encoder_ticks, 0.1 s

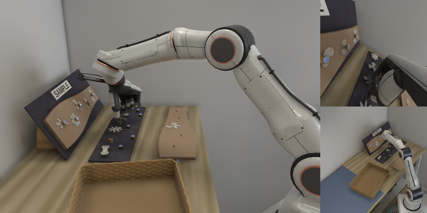R joints 68 36 71 -62 76 65, 212 -708 31, -2 -2 -100, -75 -67 3, 0, tips 25 52 155, 26 77 157, 9 62 99, -14 58 88, -30 57 80. Torso joints 321. Base. Camera 699 259 482, -54 -77 -35, -82 58 -1
2821,2460,2857,1343,2909,2785,0,25,52,155,26,77,157,9,62,99,-14,58,88,-30,57,80,321,0,0,2048

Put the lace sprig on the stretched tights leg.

2821,2458,2852,1342,2917,2776,0,24,53,154,27,76,156,9,62,102,-14,58,89,-30,56,81,321,0,0,2048
